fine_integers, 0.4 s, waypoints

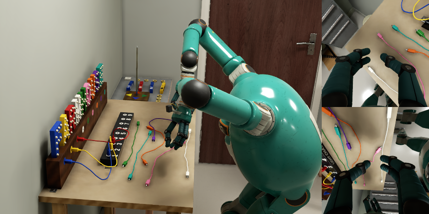R 347 -32 986, 6 24 -97, -100 -4 -7, 22, tips 0 -20 146, 12 19 147, -12 19 147. L 377 258 981, 28 54 -79, 63 -73 -27, 22, tips 0 20 145, 12 -20 147, -12 -19 147. Base. Camera 308 1719 1744, 7 -92 -39, -100 -9 3
34686,-3213,98594,-21115,20199,1780,2187,0,-2002,14552,1151,1878,14689,-1152,1912,14669,37715,25773,98085,-24874,-8049,-6323,2232,0,2005,14548,1152,-1964,14706,-1152,-1910,14670,0,0,0

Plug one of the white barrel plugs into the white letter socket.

34686,-3290,98546,-21160,20289,1831,2191,0,-1933,14546,1151,1868,14694,-1151,1944,14623,32462,24516,93164,-22318,-11463,-5603,2269,0,1963,14550,1151,-1937,14701,-1152,-1860,14672,3,-8,0
